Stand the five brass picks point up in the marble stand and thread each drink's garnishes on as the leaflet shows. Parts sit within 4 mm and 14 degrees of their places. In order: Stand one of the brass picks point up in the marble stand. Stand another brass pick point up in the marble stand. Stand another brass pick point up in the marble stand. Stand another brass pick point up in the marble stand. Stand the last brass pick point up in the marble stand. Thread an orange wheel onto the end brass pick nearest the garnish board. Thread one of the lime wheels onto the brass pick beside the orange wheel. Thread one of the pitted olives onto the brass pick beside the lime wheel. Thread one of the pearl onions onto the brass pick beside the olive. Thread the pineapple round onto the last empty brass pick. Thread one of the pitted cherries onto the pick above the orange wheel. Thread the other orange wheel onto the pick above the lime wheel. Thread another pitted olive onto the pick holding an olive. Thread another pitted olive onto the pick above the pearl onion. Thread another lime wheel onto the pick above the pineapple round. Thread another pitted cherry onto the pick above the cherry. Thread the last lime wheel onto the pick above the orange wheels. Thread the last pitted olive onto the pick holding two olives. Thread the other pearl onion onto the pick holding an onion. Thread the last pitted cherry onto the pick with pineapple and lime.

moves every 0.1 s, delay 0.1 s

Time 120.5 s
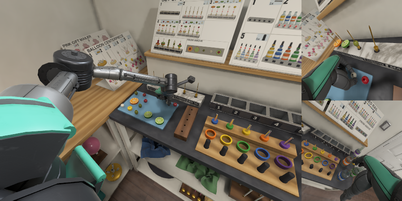C541 R596560273500600501565500576096t515488623i521606624m504606625r487607622l472604602e613552185 L513625384507600502529500404006t515468625i516439626m506456571r491460563l479461556e442542333 E541535

L500495500r499499498
L500485500e497491500
L504471501
L510460502
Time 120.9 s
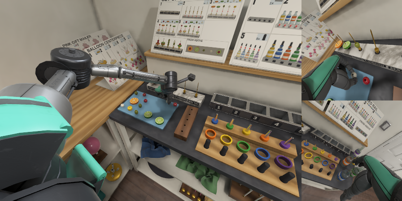C541 R596560273500600501565500576096t515488623i521606624m504606625r487607622l472604602e613552185 L513619384507600502529500404006t515468625i516439626m506456569r490459561l479460555e441539333 E541535

L518454505
L526453508
L533456512e529486504
L537461516e536485503
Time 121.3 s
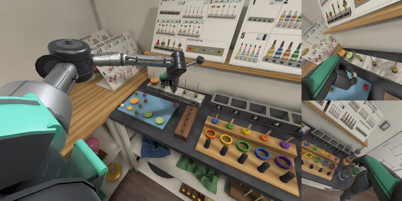C541 R596559273500600501565500576096t515488623i521606624m504606625r487607622l472604602e613552185 L523600387507600502529500404006t515468625i516439626m506456569r490459561l479460555e448534334 E541535

L534471517
L527483515
L517493510
L508497505
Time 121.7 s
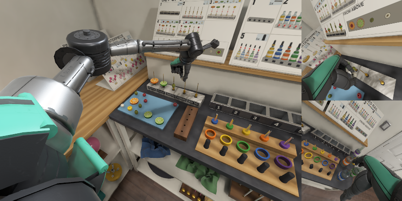C541 R596560273500600501565500576096t515488623i521606624m504606625r487607622l472604602e613552185 L535592393506600501529500404006t515468625i516439626m506456569r490459561l479460555e460532334 E541535

hold
hold
hold
L503501506
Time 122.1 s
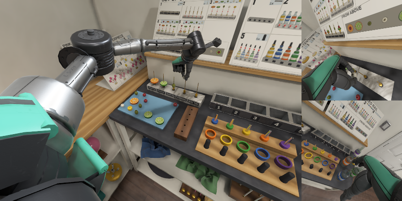C541 R596560273500600501565500576096t515488623i521606624m504606625r487607622l472604602e613552185 L535592394507600502529500404006t515468625i516439626m506456569r490459561l479460555e461532334 E541535

L506503512
L506504511
L504505506
L501504502
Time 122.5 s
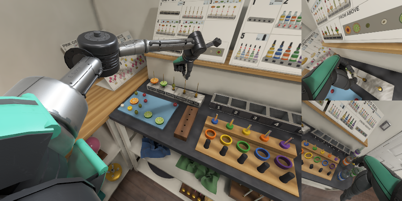C541 R596560273500600501565500576096t515488623i521606624m504606625r487607622l472604602e613552185 L537594398507600502529500404006t515468625i516439626m506456569r490459561l479460555e465533334 E541535

L500505500
L499507500
L500511500
L500516500
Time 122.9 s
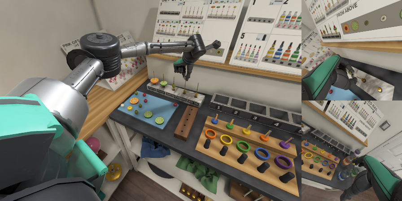C541 R596560273500600501565500576096t515488623i521606624m504606625r487607622l472604602e613552185 L537597398507600502529500404006t515468625i516439626m506456569r490459561l479460555e465534334 E541535

L500521499
L499524499e503507500
L499525500
L500523500
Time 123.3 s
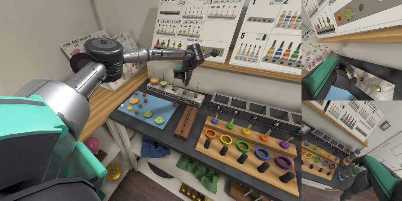C541 R596560273500600501565500576096t515488623i521606624m504606625r487607622l472604602e613552185 L537606398507600502529500404006t515468625i516439626m506456569r490459561l479460555e467538334 E541535

L500521499t500496499i500504499
L500515500t500499500i500501500
L499509500t500501500i500499500
L500504500t500501500i500499500
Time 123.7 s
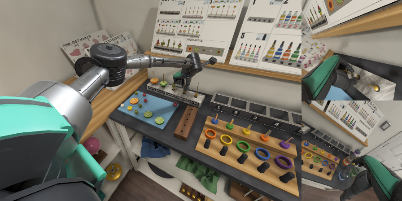C541 R596560273500600501565500576096t515488623i521606624m504606625r487607622l472604602e613552185 L537613397507600502529500404007t515469625i515438626m506456569r490459561l479460555e468541334 E541535

Lt500502500i500498500
Lt500502500i500497500
Lt500505500i499494500m500500501r500500501l500500501
Lt500503499i499496499m500500502r500500502l500500502
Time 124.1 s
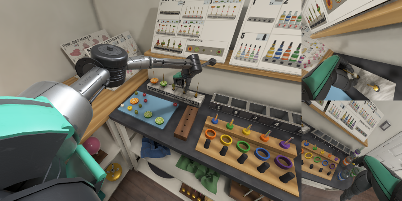C541 R596560273500600501565500576096t515488623i521606624m504606625r487607622l472604602e613552185 L537614398507600502529500404012t515472625i515435626m506456569r490459561l479460555e468541334 E541535

hold
Li500500499m500500502r500500502l500500502
L500497500m500500502r500500502
L500490499t500499500m500500502r500500502
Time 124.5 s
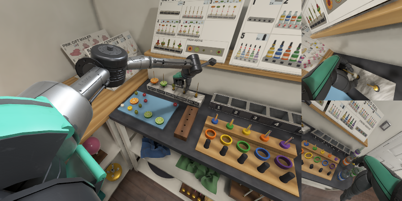C541 R596560273500600501565500576096t515488623i521606624m504606625r487607622l472604602e613552185 L537613398507600502529500404014t515474624i515433625m507456572r490460564l478460558e468541334 E541535

L498483498t500502500i500498500m500500502r500500502l500501501
L494480493
L487483487l501501501
L477488480e468488502
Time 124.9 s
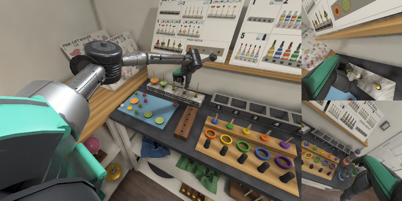C541 R596560273500600501565500576096t515488623i521606624m504606625r487607622l472604602e613552185 L535606395507600502529500404017t515475624i515431625m507456574r490460566l478461559e462538335 E541535

L467492477e458489500
L458498480e452494497
L452503485e451498494
L448507489
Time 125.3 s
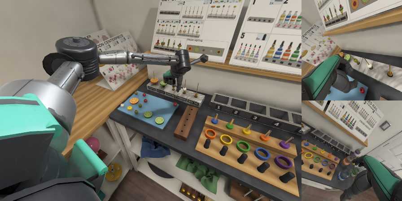C541 R596560273500600501565500576096t515488623i521606624m504606625r487607622l472604602e613552185 L519605387507600503529500404017t515476624i515431625m507456574r490460566l479461559e444535334 E541535

L448508490
L448508490
L448508490
L448508490
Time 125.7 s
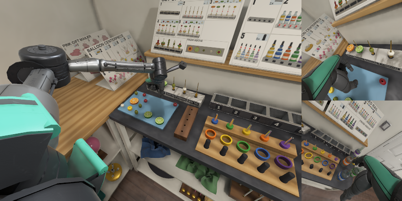C541 R596560273500600501565500576096t515488623i521606624m504606625r487607622l472604602e613552185 L497608383507600502529500404017t515476624i515431625m507456574r490460566l479461559e424537327 E541535

L448508490
L448508490
L449508490
L450507490
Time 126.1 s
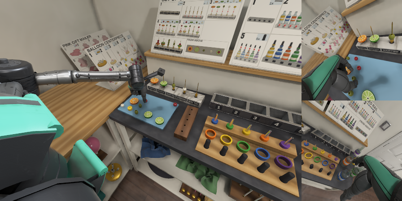C541 R596560273500600501565500576096t515488623i521606624m504606625r487607622l472604602e613552185 L476611379507600502529500404017t515476624i515431625m507456574r490460566l479461559e407539315 E541535

L454506491
L464505493e478504471
L476504496e486506480
L488502498e493504490
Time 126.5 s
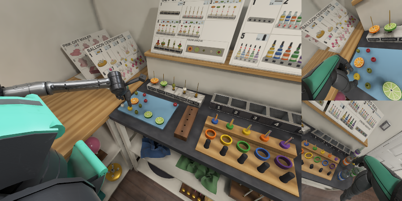C541 R596560273500600501565500576096t515488623i521606624m504606625r487607622l472604602e613552185 L461613376507600502529500404017t515476624i515431625m507456574r490460566l479461559e397541303 E541535

hold
hold
hold
L501507503
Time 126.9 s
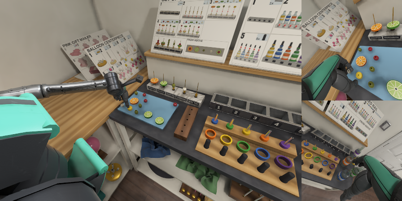C541 R596560273500600501565500576096t515488623i521606624m504606625r487607622l472604602e613552185 L459613375507600502529500404017t515476624i515431625m507456574r490460566l479461559e396541302 E541535

L503514506
L503519506
L502519504
L500516501
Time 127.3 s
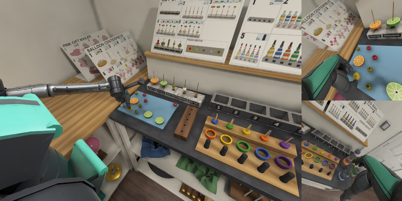C541 R596560273500600501565500576096t515488623i521606624m504606625r487607622l472604602e613552185 L460620377507600502529500404017t515476624i515431625m507456574r490460566l479461559e399541306 E541535

L500511500t500498500i500502500
L500507500t500495500i500504500
L500504500i500504500
Lt500496500i500504500
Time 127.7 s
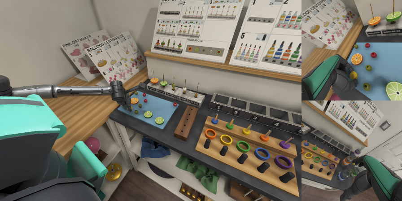C541 R596560273500600501565500576096t515488623i521606624m504606625r487607622l472604602e613552185 L460624378507600502529500404012t515472624i515434625m507456574r490460566l479461559e400541307 E541535

Lt500496500i500505500
Lt500498499i500503499r500500499
Lt501497499i501503499m500501498r500500497l500500498
Lt501495499i501505499m500500497
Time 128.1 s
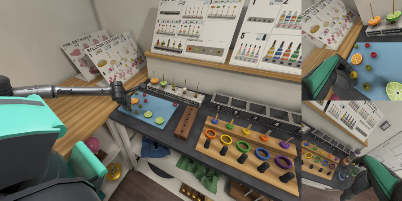C541 R596560273500600501565500576096t515488623i521606624m504606625r487607622l472604602e613552185 L460624378507600502529500404011t515471624i515435625m507456573r490460565l479461559e400541307 E541535

L500500500r500500497l500500497
L500498500t500495499m500500497r500500497l500499498
L500490500
L501479500
